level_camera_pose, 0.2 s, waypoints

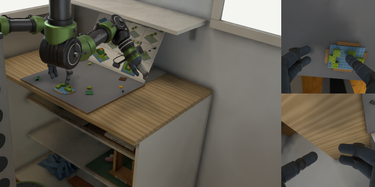R 61 639 1378, 44 87 22, -44 0 90, 35, tips 0 -27 129, 12 26 130, -12 26 130. L -298 733 1506, -2 100 1, 79 2 -62, 67, tips 0 43 145, 12 -41 147, -12 -41 147. Base. Camera 779, 4 46 89, 100 -8 0
R515660595544587522456500590035t500500500i500500500m500500500 L425683627498600501579502438067t500500500i500500500m500500500 B500500500

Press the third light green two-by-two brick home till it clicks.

R515660595544587522456500590036 L426685626498600501579502438074t500504500i500496500m500496500
